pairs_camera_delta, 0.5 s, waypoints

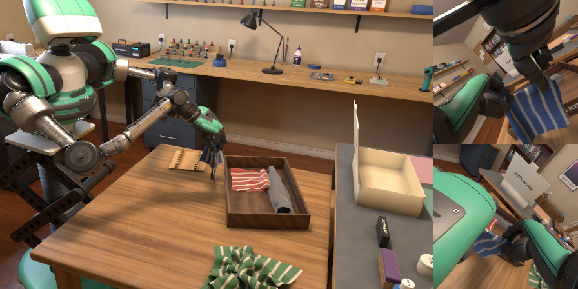R -11 13 1155, 6 89 45, 100 -7 0, 0, tips 16 42 122, 23 57 124, 6 57 124, -10 43 56, -22 42 51. L -16 -40 1228, 52 77 36, -85 48 20, 0, tips 16 -40 123, 24 -55 125, 5 -55 125, -11 -42 56, -22 -42 51. Base. Camera 1425, 4 -91 -42

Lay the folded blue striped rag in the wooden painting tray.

R: position x=+0 y=-1 z=-1 thumb thumb_x=+1 thumb_y=+13 thumb_z=-5 index index_x=-1 index_y=-7 index_z=-3 middle middle_x=+0 middle_y=-6 middle_z=-3 ring ring_x=+0 ring_y=+0 ring_z=+0 little little_x=+0 little_y=+0 little_z=+0 | L: position x=+0 y=-1 z=+0 thumb thumb_x=+1 thumb_y=-15 thumb_z=-6 index index_x=-2 index_y=+8 index_z=-3 middle middle_x=+0 middle_y=+7 middle_z=-4 ring ring_x=+0 ring_y=+0 ring_z=+0 little little_x=+0 little_y=+0 little_z=+0 | base forward=+0 left=+0 turn_left=+0.0
